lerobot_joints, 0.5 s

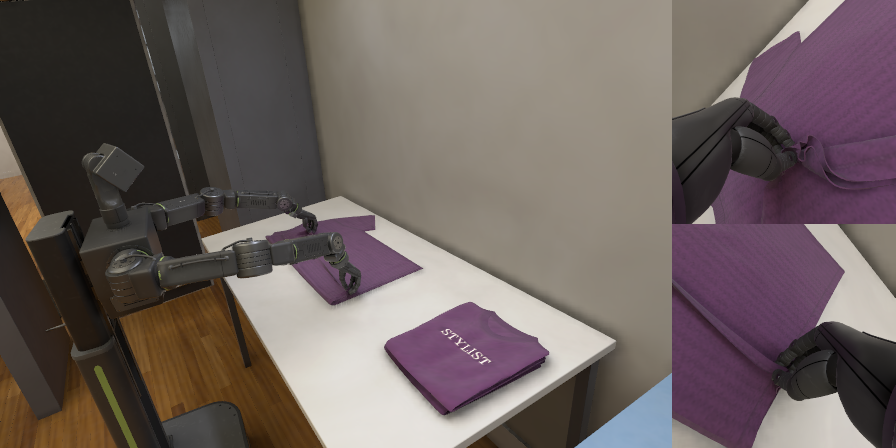R joints 92 19 -115 54 -85 53 -148, 667 -145 31, -27 -3 -96, 96 10 -28, 0, tips 16 42 101, 19 53 107, 3 48 105, -10 43 102, -23 45 92. L joints 84 36 -103 42 88 -39 18, 718 369 30, 0 0 -100, -99 -11 0, 0, tips 13 -37 103, 18 -49 105, 3 -49 104, -10 -45 102, -24 -47 92. Torso joints 654. Base. Camera 272 -1269 804, 30 86 -41, 92 -38 -12
{"right_j1.pos": 92.1, "right_j2.pos": 19.4, "right_j3.pos": -114.8, "right_j4.pos": 54.5, "right_j5.pos": -85.3, "right_j6.pos": 53.2, "right_j7.pos": -148.3, "right_grip.pos": 0, "right_thumb_x.pos": 15.8, "right_thumb_y.pos": 42.3, "right_thumb_z.pos": 101.0, "right_index_x.pos": 19.1, "right_index_y.pos": 53.3, "right_index_z.pos": 106.8, "right_middle_x.pos": 3.3, "right_middle_y.pos": 48.4, "right_middle_z.pos": 104.8, "right_ring_x.pos": -10.3, "right_ring_y.pos": 43.4, "right_ring_z.pos": 102.3, "right_little_x.pos": -22.8, "right_little_y.pos": 44.7, "right_little_z.pos": 91.9, "left_j1.pos": 83.8, "left_j2.pos": 36.2, "left_j3.pos": -102.9, "left_j4.pos": 42.2, "left_j5.pos": 88.0, "left_j6.pos": -39.0, "left_j7.pos": 17.9, "left_grip.pos": 0, "left_thumb_x.pos": 12.8, "left_thumb_y.pos": -36.8, "left_thumb_z.pos": 102.5, "left_index_x.pos": 18.0, "left_index_y.pos": -49.0, "left_index_z.pos": 104.7, "left_middle_x.pos": 3.0, "left_middle_y.pos": -49.0, "left_middle_z.pos": 104.2, "left_ring_x.pos": -10.3, "left_ring_y.pos": -44.8, "left_ring_z.pos": 101.8, "left_little_x.pos": -23.6, "left_little_y.pos": -46.9, "left_little_z.pos": 91.8, "t1.pos": 654.1, "forward.pos": 0.0, "left.pos": 0.0, "turn_left.pos": 0.0}

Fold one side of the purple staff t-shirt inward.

{"right_j1.pos": 92.1, "right_j2.pos": 19.8, "right_j3.pos": -115.1, "right_j4.pos": 55.4, "right_j5.pos": -86.2, "right_j6.pos": 51.9, "right_j7.pos": -147.3, "right_grip.pos": 4, "right_thumb_x.pos": 12.8, "right_thumb_y.pos": 31.2, "right_thumb_z.pos": 103.6, "right_index_x.pos": 17.5, "right_index_y.pos": 49.3, "right_index_z.pos": 104.8, "right_middle_x.pos": 3.3, "right_middle_y.pos": 50.9, "right_middle_z.pos": 104.9, "right_ring_x.pos": -10.3, "right_ring_y.pos": 51.1, "right_ring_z.pos": 102.3, "right_little_x.pos": -23.8, "right_little_y.pos": 52.4, "right_little_z.pos": 91.9, "left_j1.pos": 83.4, "left_j2.pos": 36.0, "left_j3.pos": -102.8, "left_j4.pos": 41.8, "left_j5.pos": 88.0, "left_j6.pos": -38.7, "left_j7.pos": 17.8, "left_grip.pos": 6, "left_thumb_x.pos": 12.7, "left_thumb_y.pos": -30.3, "left_thumb_z.pos": 103.6, "left_index_x.pos": 17.4, "left_index_y.pos": -50.5, "left_index_z.pos": 104.8, "left_middle_x.pos": 3.1, "left_middle_y.pos": -52.0, "left_middle_z.pos": 104.7, "left_ring_x.pos": -10.3, "left_ring_y.pos": -52.5, "left_ring_z.pos": 102.3, "left_little_x.pos": -23.6, "left_little_y.pos": -53.9, "left_little_z.pos": 91.8, "t1.pos": 654.1, "forward.pos": 0.0, "left.pos": 0.0, "turn_left.pos": 0.0}
